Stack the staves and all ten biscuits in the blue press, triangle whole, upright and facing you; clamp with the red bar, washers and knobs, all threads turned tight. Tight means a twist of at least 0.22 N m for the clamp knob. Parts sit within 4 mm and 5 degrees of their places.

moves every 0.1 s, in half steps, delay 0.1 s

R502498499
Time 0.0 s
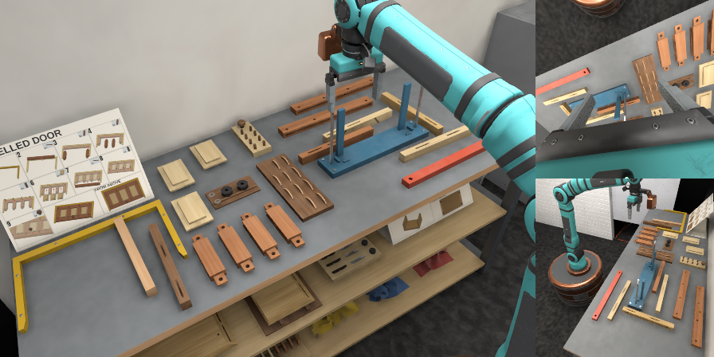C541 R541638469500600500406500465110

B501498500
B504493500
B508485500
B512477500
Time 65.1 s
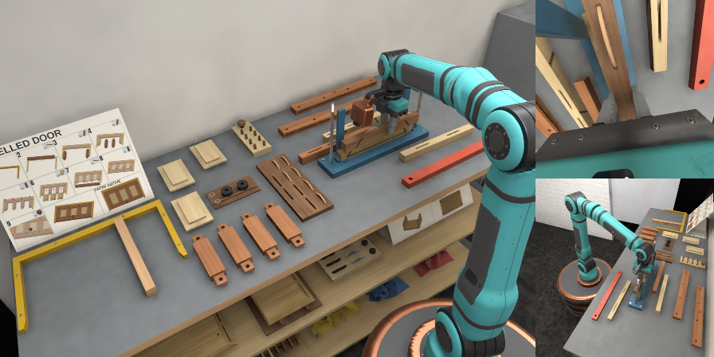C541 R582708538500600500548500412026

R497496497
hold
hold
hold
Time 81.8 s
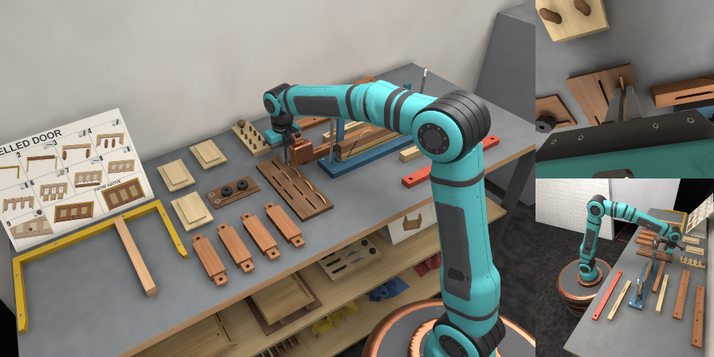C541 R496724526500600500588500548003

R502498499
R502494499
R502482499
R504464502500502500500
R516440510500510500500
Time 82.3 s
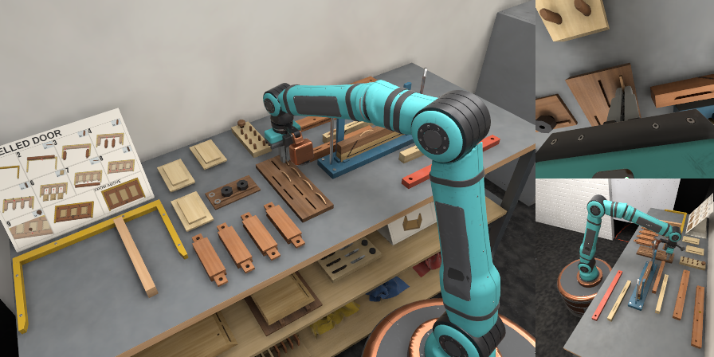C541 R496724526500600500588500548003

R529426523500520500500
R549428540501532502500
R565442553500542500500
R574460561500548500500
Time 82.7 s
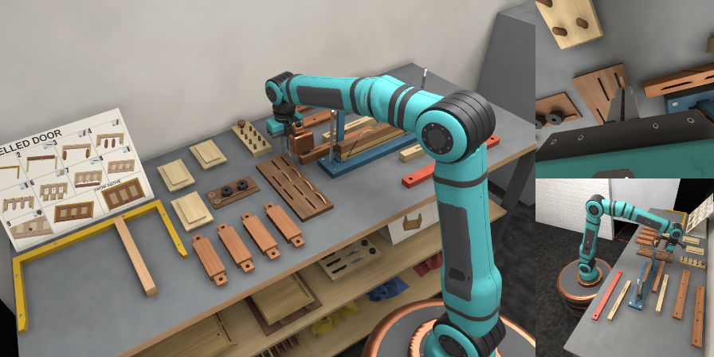C541 R499714529500600500592500540003

R575474562500552500500
R572482562500552500500
R570486559502554499500
R567490556502554499500
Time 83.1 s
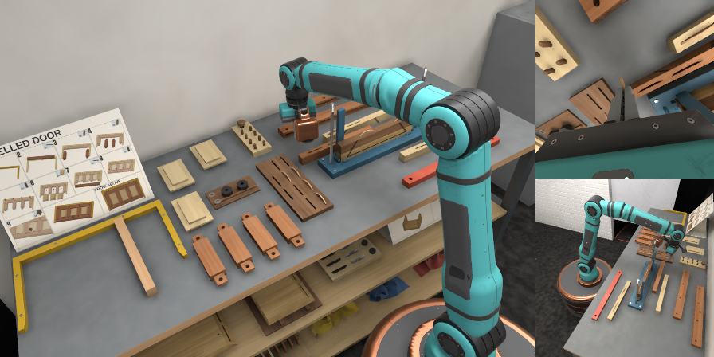C541 R510709538500600499599500515003

R566492554502554499500
R565494553500552500500
R563494551500552500500
R565496550500554500500
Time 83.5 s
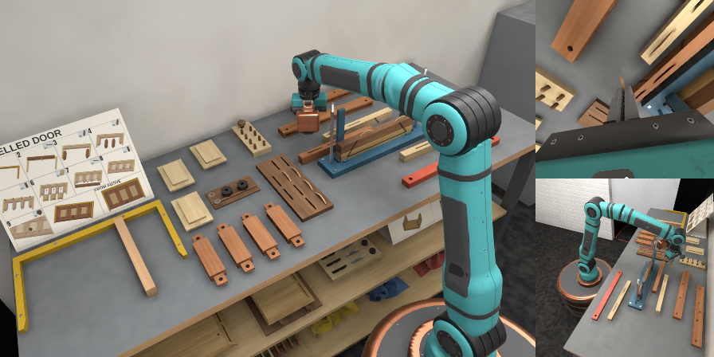C541 R520708547500600500599500486003

R565498550502554499500
R566500549502554499500
R568502548502552499500
R572504547501552502500
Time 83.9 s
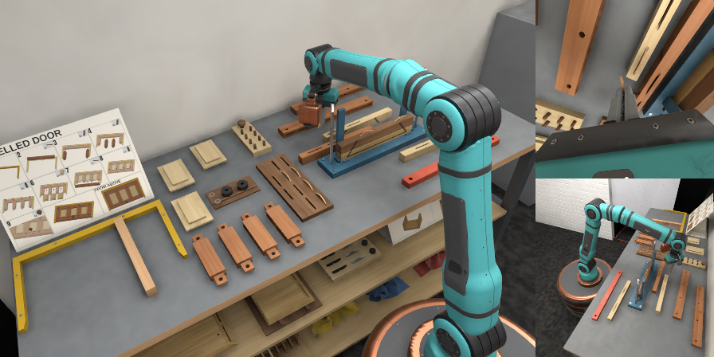C541 R530708555500600499591500458003

R575506544501552502500
R580510543500552500500
R584514542500552500500
R590522537502550499500
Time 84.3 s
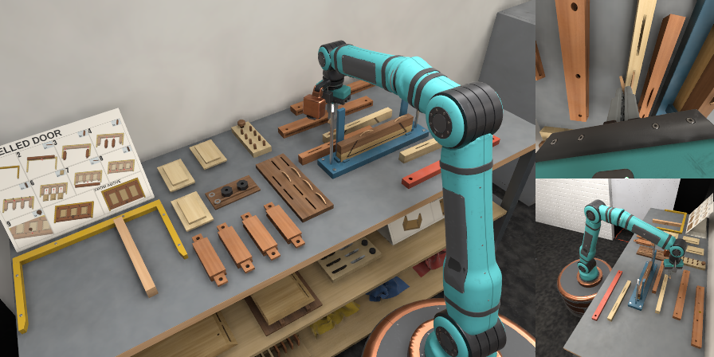C541 R541710563499600500575500434003

R594528532502548499500
R585528521502538499500
R569526511500528500500
R545518504500518500500
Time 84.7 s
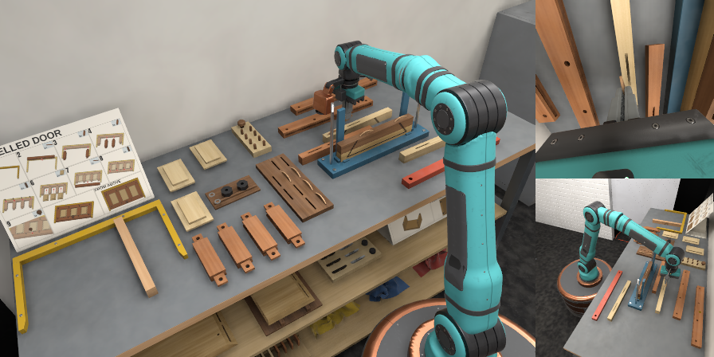C541 R555714568500600500556500417003

hold
hold
hold
hold
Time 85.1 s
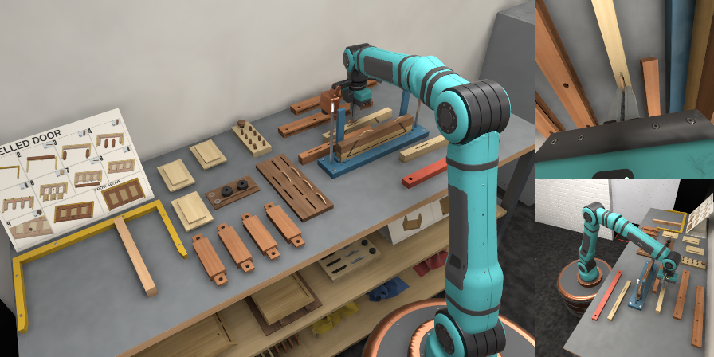C541 R560716569500600500549500413003

hold
hold
R499498498
R497498497
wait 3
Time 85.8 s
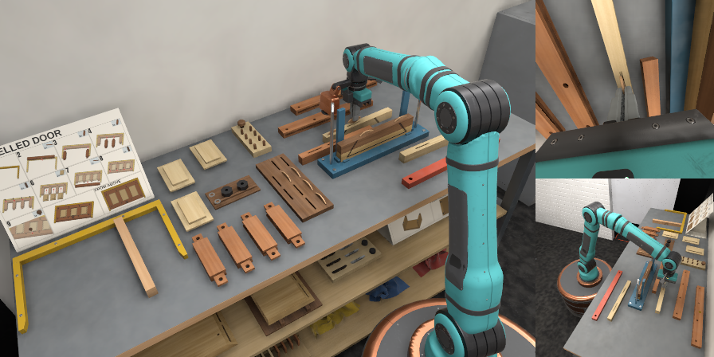C541 R560716569500600500549500413003

hold
R500506497
R500514497
R502522499
R500524500
R500518500
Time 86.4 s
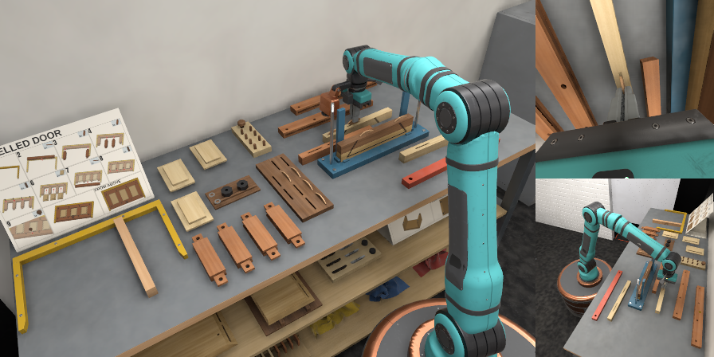C541 R560718569500600500549500413003

hold
R500502497
hold
hold
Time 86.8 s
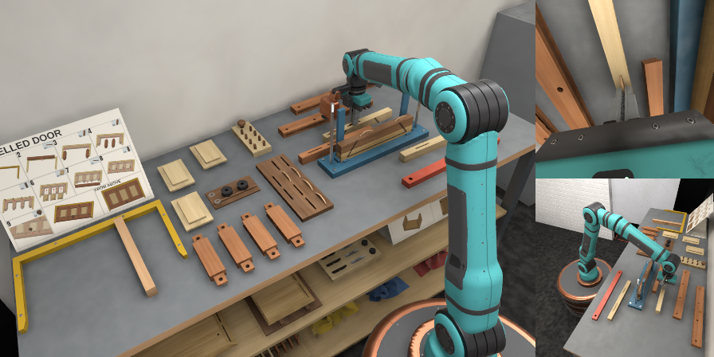C541 R560721569500600500549500413003

R500498497500500500537
hold
hold
hold
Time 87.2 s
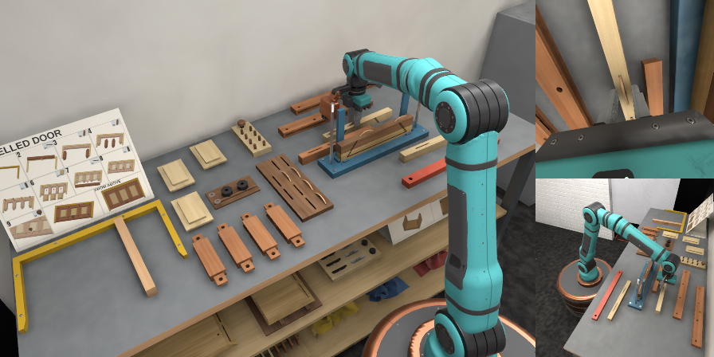C541 R560721569500600500549500413035

R500494500
R505484503
R514474507
R537474519
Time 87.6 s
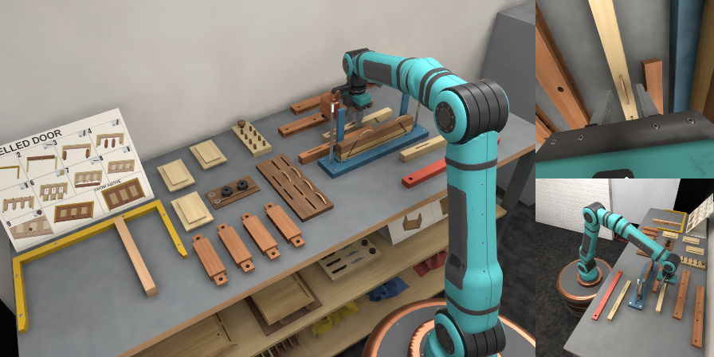C541 R560720569500600500549500413040

R557482528
R560496531
R549506524
R530508514
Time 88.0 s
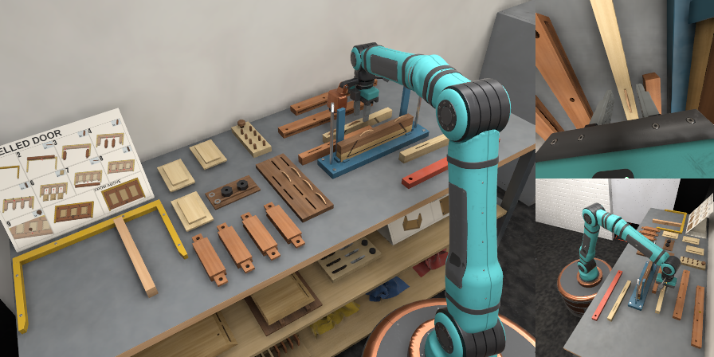C541 R568718573499600500549500413040

hold
hold
hold
hold
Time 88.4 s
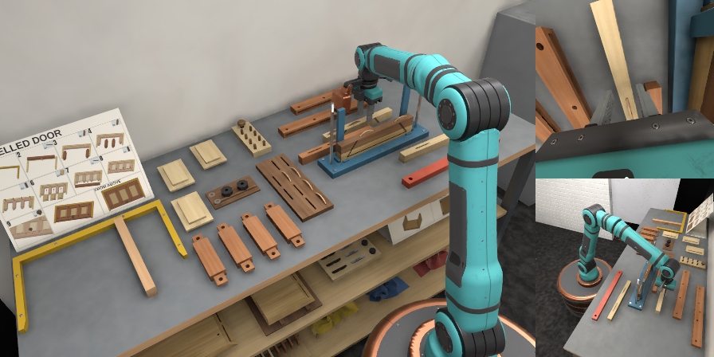C541 R571719575500600500549500413040

R499514498
R499530498
R499542498
R499542498
R499532498
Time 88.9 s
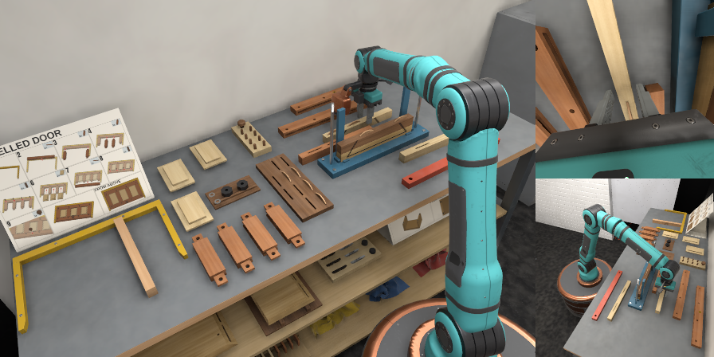C541 R571723575500600500549500413040

R499522498
hold
R500502497
hold
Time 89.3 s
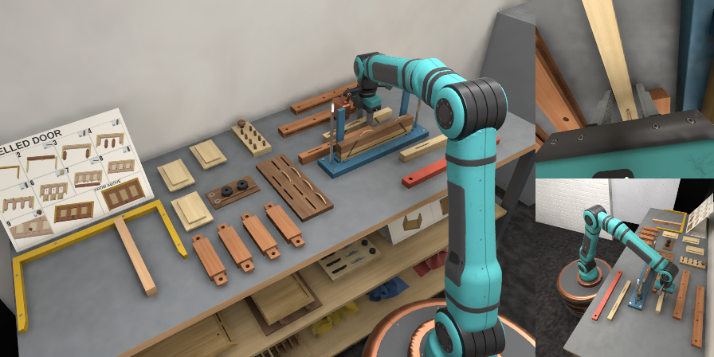C541 R570727575500600500549500413040

R500498497502498499460
hold
hold
R499498498500500500500
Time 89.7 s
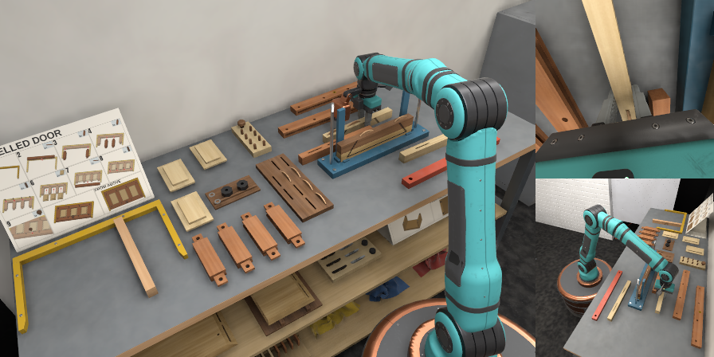C541 R570727575500600500550500413026

R499494498
R499480498
R501462502
R509434514
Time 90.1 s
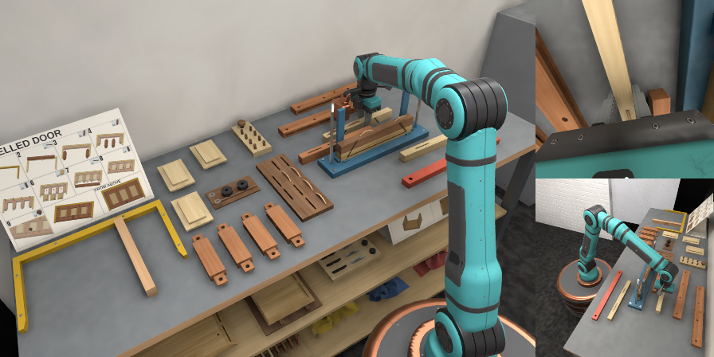C541 R570727575500600500550500413026

R515410527
R517386533
R512370524
R498364488
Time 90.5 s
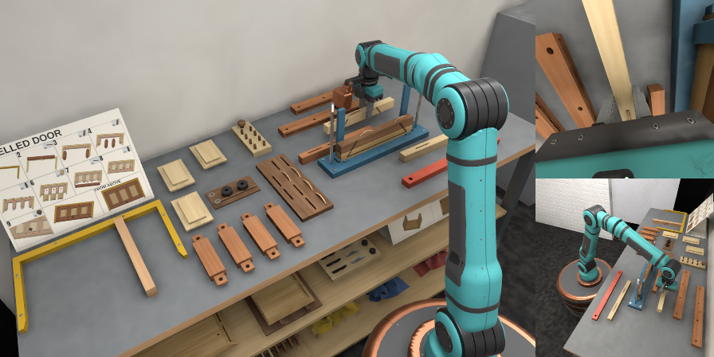C541 R572716578500600500550500413026

R482366450
R472372419
R471378399500502500500
R483382395
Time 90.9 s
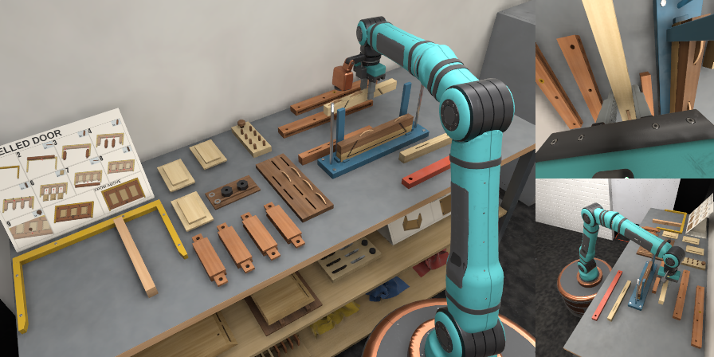C541 R571695574500600500550500413026

R496382392
R516382394
R534386397
R552406397
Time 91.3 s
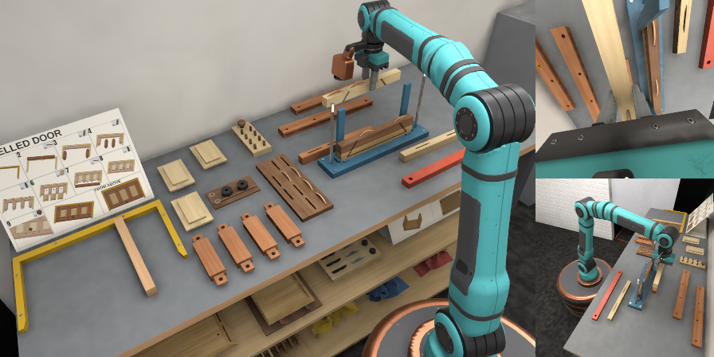C541 R569677558500600500549500413026

R565438400
R559504415500502500500
R547570435
R529620460
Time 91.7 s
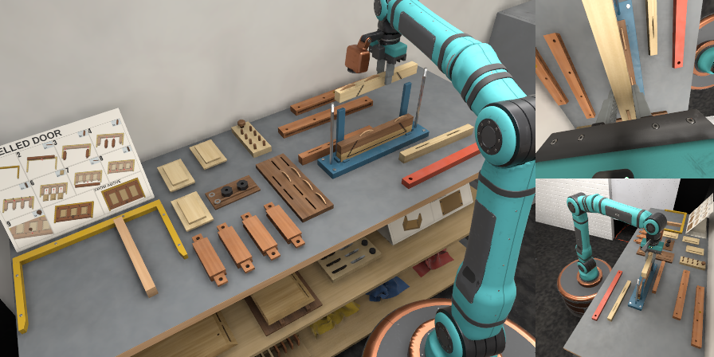C541 R578666543500600500549500413026

R516642476
R507636486
R504620492
R502590493
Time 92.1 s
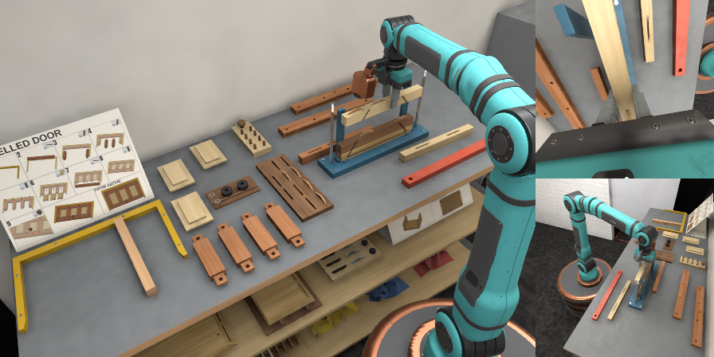C541 R581687538500600500548500412026

R502564496
R500536497
R500518497
hold
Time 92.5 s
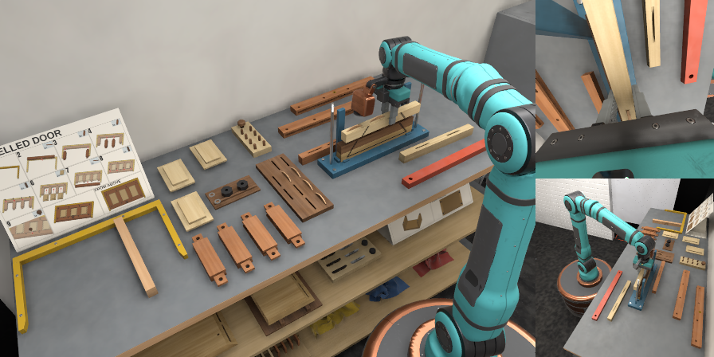C541 R582699537500600500548500412026

hold
hold
hold
R492500512
R485504523500502500500
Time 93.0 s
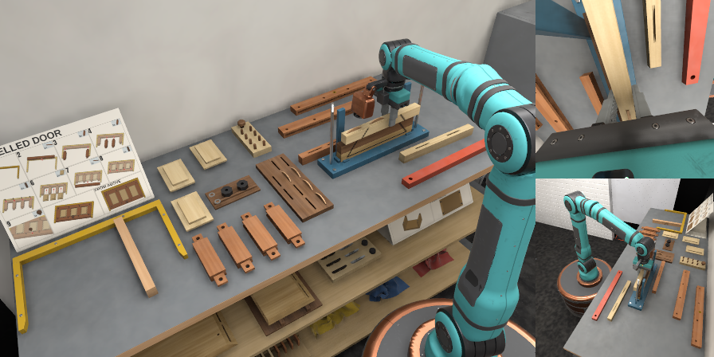C541 R582700537500600500548500412026

R483506527
R487506521
R493506511
R498508504
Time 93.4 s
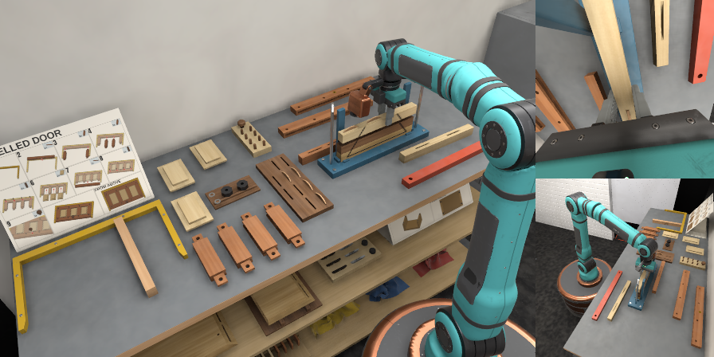C541 R580702541500600500547500412026

R500512500
R500514500
R499512498
R499510498
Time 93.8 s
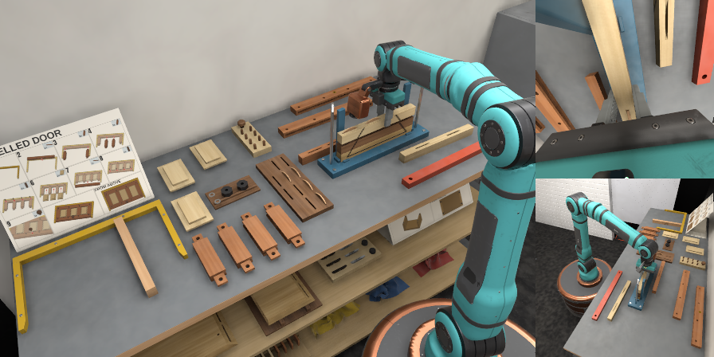C541 R579704542500600500547500412026

R500506497
hold
R500500497
hold
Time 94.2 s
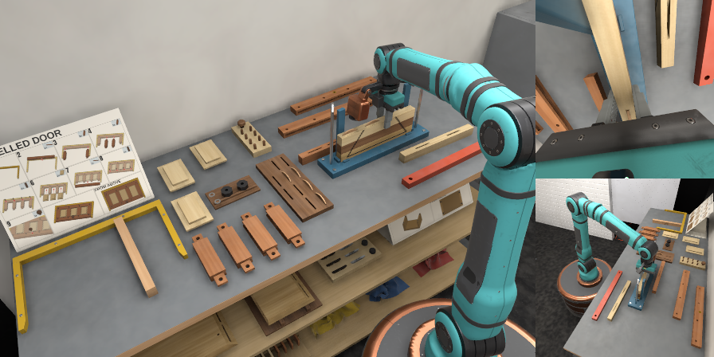C541 R579705542500600500547500412026

hold
hold
R499500498500500500514
hold
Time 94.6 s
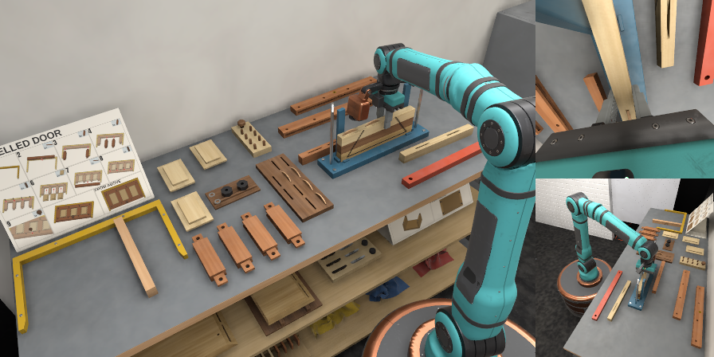C541 R579705542500600500547500412026

hold
R502498499
R502496499
R502478499
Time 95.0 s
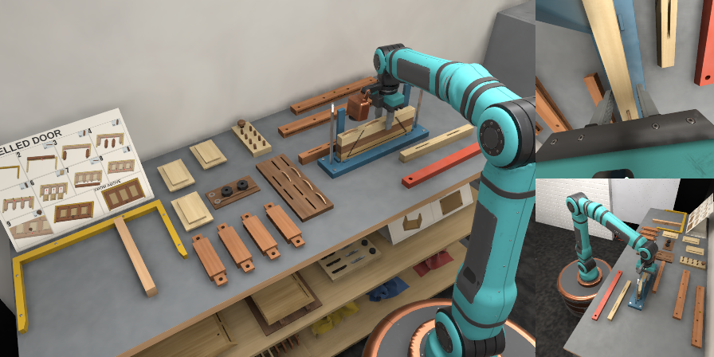C541 R579706542500600500547500412040

R500454497
R500416497
R499380498500502500500
R489368499500522500500
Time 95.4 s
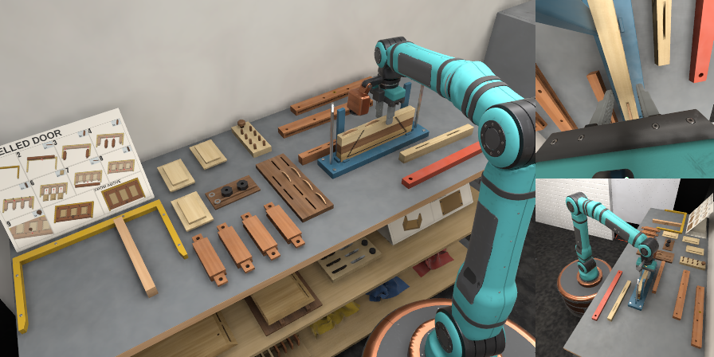C541 R579698542500600500547500412040

R473374499500546500500
R453402497500570500500
R435432497500584500500
R425460497500592500500
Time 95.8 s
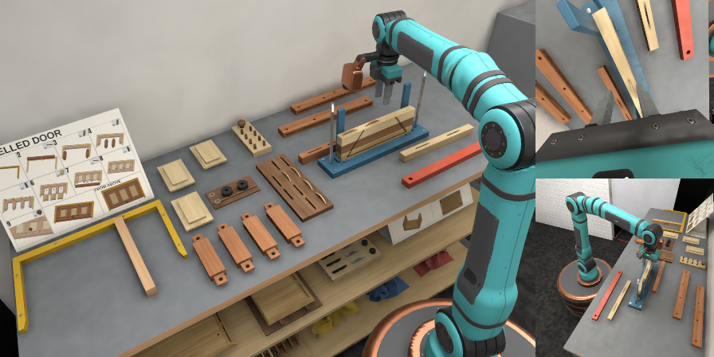C541 R575680542500600500525500403040

R419478497500594500500
R422488500500596500500
R425494500500596500500
R427498506501596502500
